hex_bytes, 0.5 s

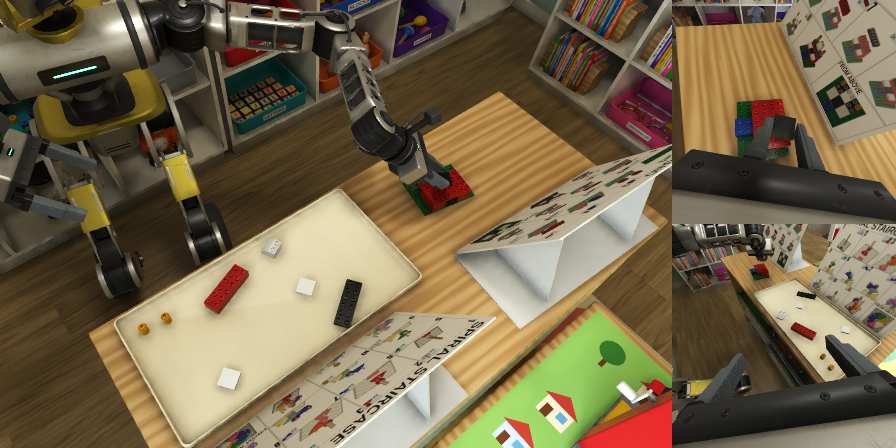R -376 664 496, 82 57 5, 19 -19 -96, 110. L 240 803 651, 72 69 9, 12 0 -99, 31. Camera 902, 3 83 55, 100 -4 0

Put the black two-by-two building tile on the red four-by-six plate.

8008008008008008000007F568391EAD37FA537FFF
